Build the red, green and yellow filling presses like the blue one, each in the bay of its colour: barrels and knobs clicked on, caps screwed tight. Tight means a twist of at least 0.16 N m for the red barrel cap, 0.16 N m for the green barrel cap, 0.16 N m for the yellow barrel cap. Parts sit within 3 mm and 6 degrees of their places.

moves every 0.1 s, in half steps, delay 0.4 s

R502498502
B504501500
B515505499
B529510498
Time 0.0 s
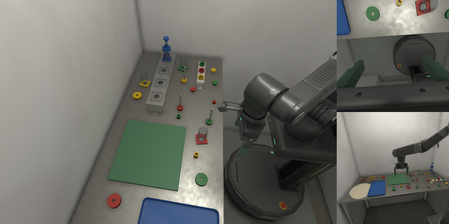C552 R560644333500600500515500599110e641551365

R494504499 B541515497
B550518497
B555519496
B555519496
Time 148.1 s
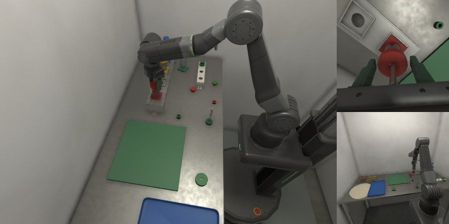C552 R483668426500600500573500432064e557568388

R502498498500390500500
R502500498500390498500
R502500498500390498500
R502498498500390500500
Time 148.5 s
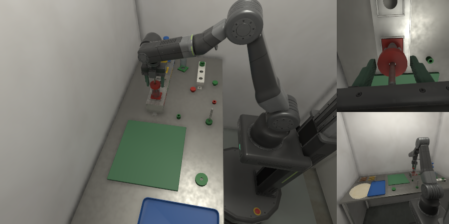C552 R483668426500600500600500508064e557568388

R502498498500390500500
R502498500500390500500
R500498500500390500500
R502498500500392500500
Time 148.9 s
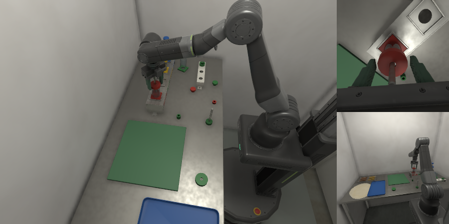C552 R483668426500600500553500585064e557568388

R502498498500390500500
R502498498500390500500
R502500498500390500500
R502500498500390500500
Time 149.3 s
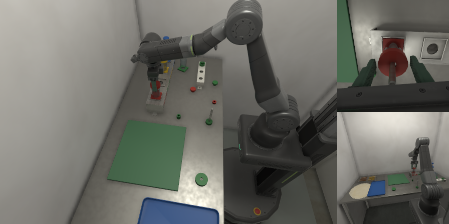C552 R483668426500600500484500599064e557568388

R502498500500390500500
R502498500500390500500
R502498498500392500500
R502498498500392500500
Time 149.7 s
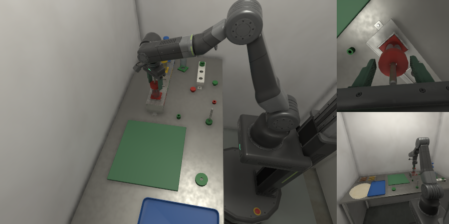C552 R483668426500600500411500547064e557568388

R500498498500390500500
R500498500500392500495
R502500500500406500500
R502500498500426500500
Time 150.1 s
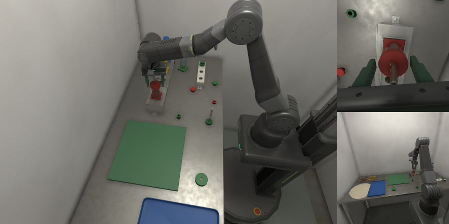C552 R483668426500600500403500477064e557568388

R502498498500458500495
hold
R502498500500498502495
hold
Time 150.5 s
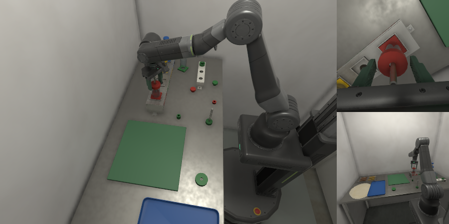C552 R483668426500600500444501417059e557568388

R502498498500500500495
hold
hold
R502498498500522500500
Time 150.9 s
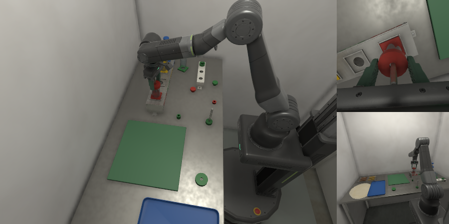C552 R483668426500600500454500411053e557568388

R502498498500546500500
R502498498500564500500
R502498498500574500500
R502498498500580500500
R502498498500582500500
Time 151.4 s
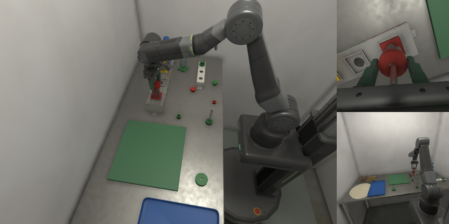C552 R483668426500600500445500417053e557568388

R502498498500582500500
R502498500500580500500
R502498500500580500500
R502498498500582500500
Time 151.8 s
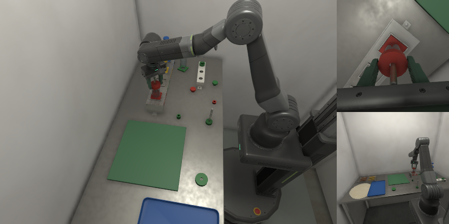C552 R483668426500600500409500459053e557568388

R502498498500582500500
R504498499500580500500
R504498499500580500500
R504498499500582500500
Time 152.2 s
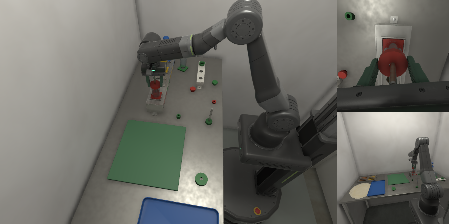C552 R483668426500600500402500518053e557568388

R504498499500582500500
R504498499500580498500
R504498499500580498500
R504498499500580500500
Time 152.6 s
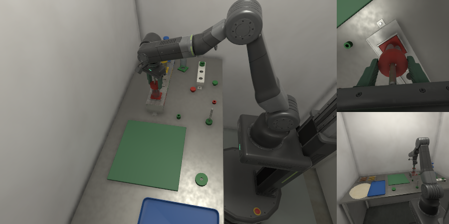C552 R483668426500600500430500571053e557568388

R504498499500582500500
R504498499500582500500
R504498499500580500500
R505498497500580498500
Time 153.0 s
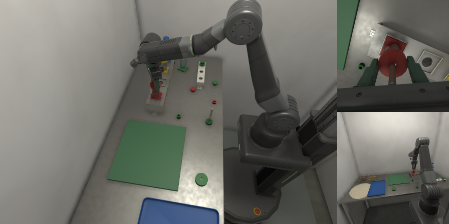C552 R483668427500600500483500599053e557568388

R505498497500582498500
R505498497500582500500
R505498497500580500500
R505498497500580498500
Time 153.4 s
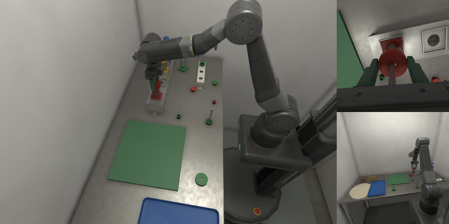C552 R483668427500600500542500591053e557568388

R503498496498582500500
R503498496498582500500
R503498496500580498500
R503498496500580500500
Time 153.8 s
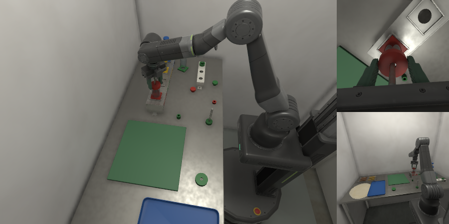C552 R483668427500600500586500550053e557568388

R503498496498582500500
R502498498498582500500
R502498498500580500500
R502498498500580500500
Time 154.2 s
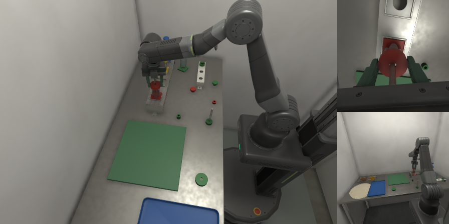C552 R483668427500600501600500492053e557568388

R503498496498580500500
R502498498498582500500
R502498498498582500500
R502498498498580500500
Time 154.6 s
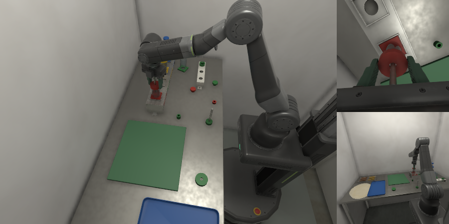C552 R483668427500600500577501436053e557568388

R502498498498570500500
R502498498498556500500
R502498498500536500500
hold
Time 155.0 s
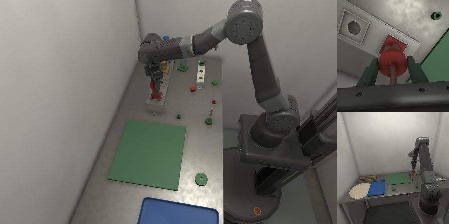C552 R483669427500600500527501404053e557568388

hold
R502498498500504500516
hold
hold
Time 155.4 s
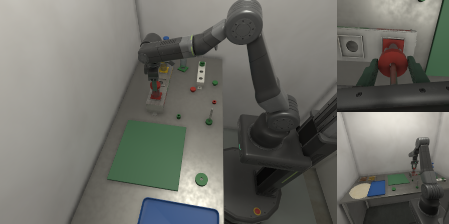C552 R483668426500600500495500400054e557568388

hold
hold
hold
R500496500
R502482498
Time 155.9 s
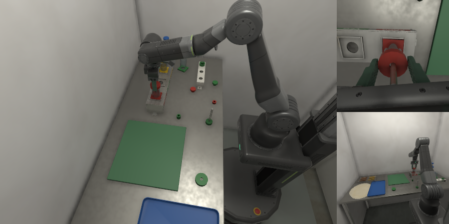C552 R483668426500600500494500400070e557568388

R504468499
R518456499500498500500
R535454500500492500495
R551468501500480500500
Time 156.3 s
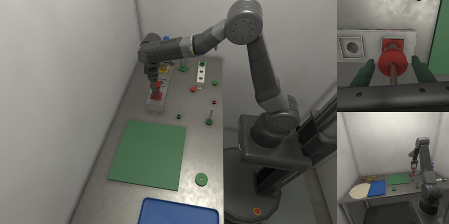C552 R483667426500600500493500400070e558568388

R559488501500468500500
R565504500500452500500
R571516501500440498495
R575526502500434498500
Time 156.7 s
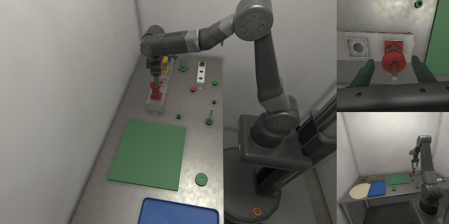C552 R489659427500600500501500400070e565563387

R573530501500430500495
R569532501500426500500
R567532500500426500495
R565532500500426500500
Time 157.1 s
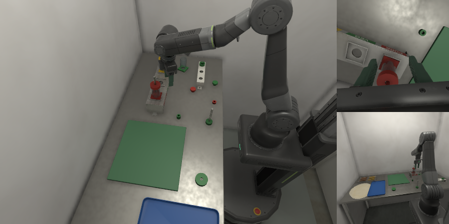C552 R504662427500600500541500409060e574558386

R563532500500426500495
R563532500500426498500
R563532502500426498500
R563532502500426500500
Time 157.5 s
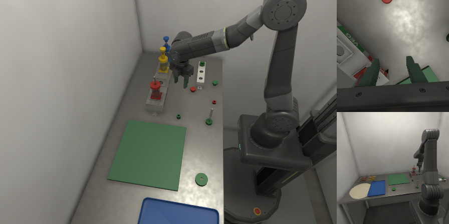C552 R518670427499600500583501444050e581556386

R565532500500426500500
R567534500500426500500
R569536501500426500497
R575540502500428498500
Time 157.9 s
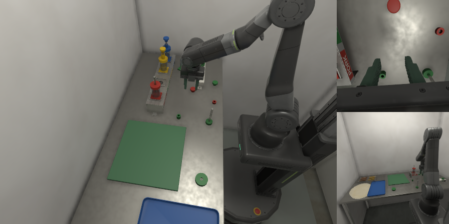C552 R532677428500600500600500497045e585554386

R579542501500428498500
R581544501500436500500
R577542500500450500500
R557536500502470500500
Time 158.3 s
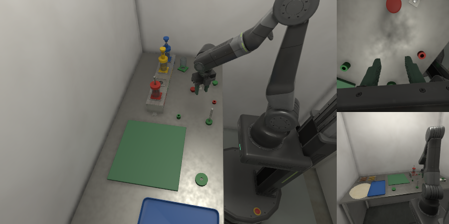C552 R547685428500600500587500550045e588554388

R535526500
R516514499
hold
hold
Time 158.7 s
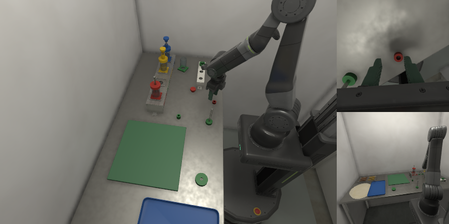C552 R562694428499600500563501578042e588554392

hold
R500498500
hold
hold
R498500500
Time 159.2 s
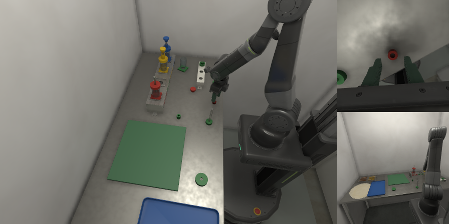C552 R564696428500600500562500578042e587555393

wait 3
R500516500
R500534500
R500540500
R502536498
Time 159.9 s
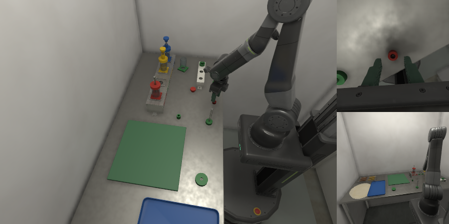C552 R564696429500600500562500578042e587555393

R502520498
R502506498
R500500498500500500500
R500500498500500500460
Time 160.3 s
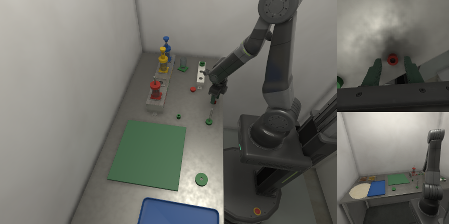C552 R564703429500600500562500578042e579559398

R500498498500500500460
R502498498500500500460
hold
R500500500500500500460
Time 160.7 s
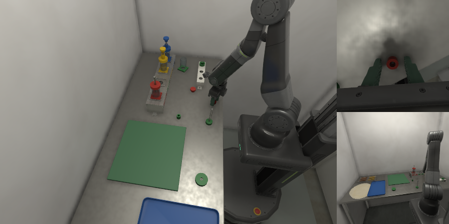C552 R564705429500600500562500578042e578560399

hold
hold
hold
hold
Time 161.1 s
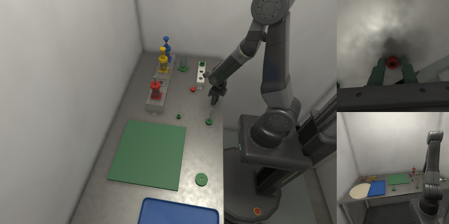C552 R564705429500600500562500578020e578559399

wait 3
R500500498
hold
hold
R502486498
R500470498
R488450498
R470436496
R443428498500494500500
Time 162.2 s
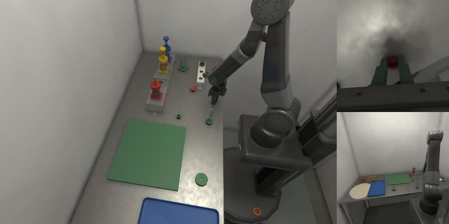C552 R564703429500600500562500578020e579559398

R419428497500488500500
R403432496500484500500
R397436497498482500500
R397440497498480500500
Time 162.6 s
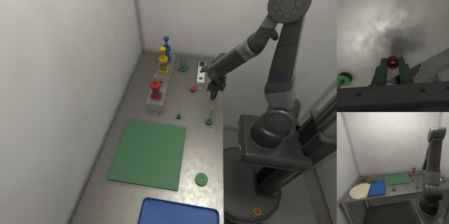C552 R557691428500600500561500579020e588554390

R397440497500476500500
R397438495500476502500
R397438495500476502500
R399438497500476500500
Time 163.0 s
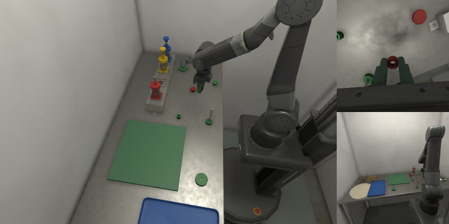C552 R536677428501600500550500587020e587554386

R399438497500476500500
R399438497500478502500
R401440498500482502500
R411444496500486502500
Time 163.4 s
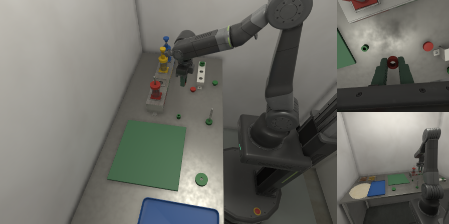C552 R513663427501600500533500594020e580556385

R425452496500490500500
R445466498500494500500
R465478500
R486488499
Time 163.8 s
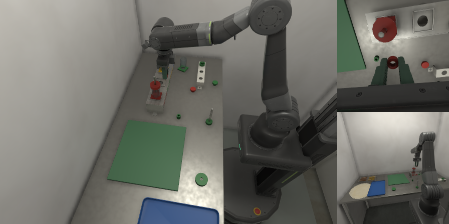C552 R491650427500600500519500598020e569561386

hold
hold
hold
hold
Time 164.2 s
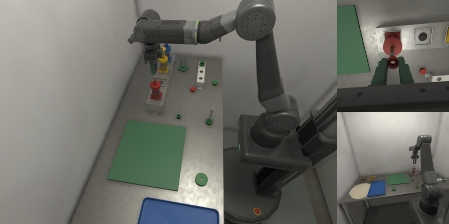C552 R483645427501600500517500599020e563564387

hold
hold
R504498499
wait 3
R500516498
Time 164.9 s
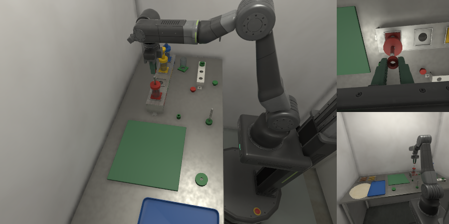C552 R483645427501600500517500599020e563564387

R499532496
R498532498
R502520498
R504514499
R502514498
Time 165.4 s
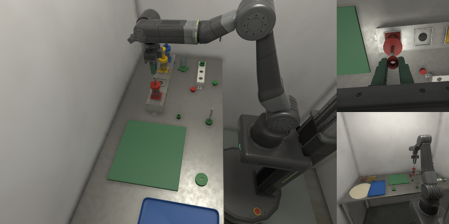C552 R483647426501600500517500599020e562565387

R500522500
R502530500
R502538500
R502542498
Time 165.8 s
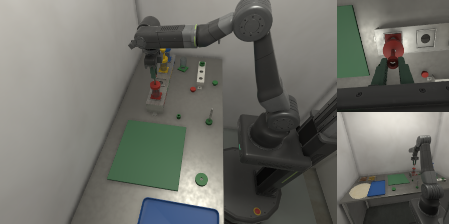C552 R483652426501600500517500599020e562565387

R502536498
R502526500
R502512500
hold
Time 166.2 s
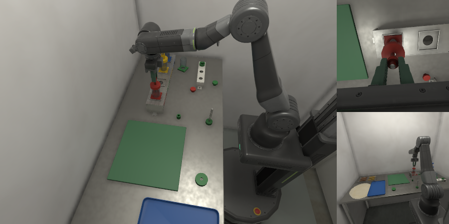C552 R483660426501600500517500599020e559567388

hold
R502498498500500500518
hold
hold
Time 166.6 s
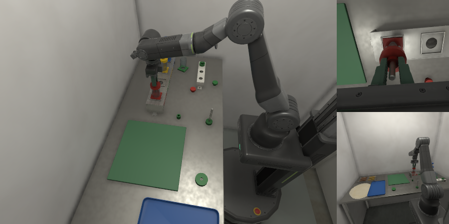C552 R483665426500600500517500599020e558568388

hold
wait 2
R502490498
R502476498
R502454500
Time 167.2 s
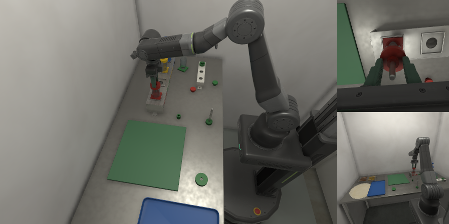C552 R483664426501600500517500599038e558568388

R502430500
R511426504
R524438511
R539460518500496500517
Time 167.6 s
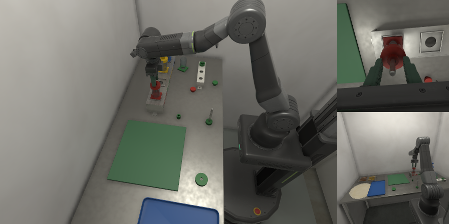C552 R483659426501600500517500599038e560567388

R552484524500490500500
R566514531500486500500
R577542537500480500500
R582564540500476500500
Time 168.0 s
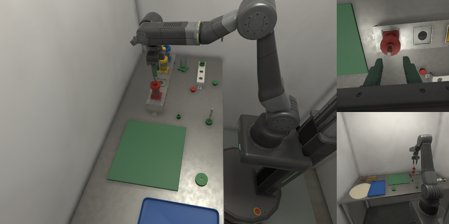C552 R487647429500600500515500599038e566563387

R584578540502474500500
R584584538502472500500
R582584538500472500500
R582582540500476500500
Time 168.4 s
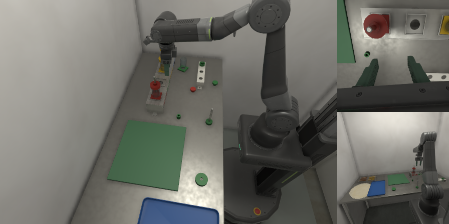C552 R503655436500600499501501600055e574559390

R582584540500478500500
R577582535502482500500
R564576528502488500500
R547562519
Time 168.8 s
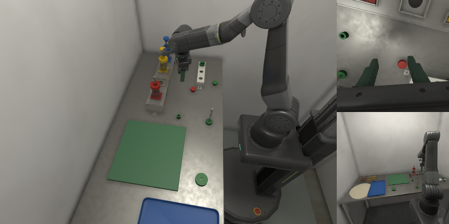C552 R521673445500600499481500598055e576560395

R528546511500498498500
R513526505
R504510501
R500500498
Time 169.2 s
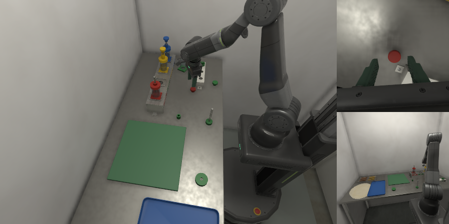C552 R534690452499600500472500596055e574563403

hold
hold
hold
hold
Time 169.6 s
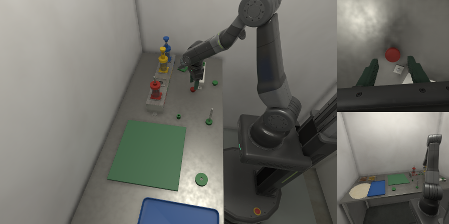C552 R536694453500600500471500596055e572564405

R500498498
hold
R500498498
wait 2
R500510498
R502522498
R502534498
R502540498
R500536498
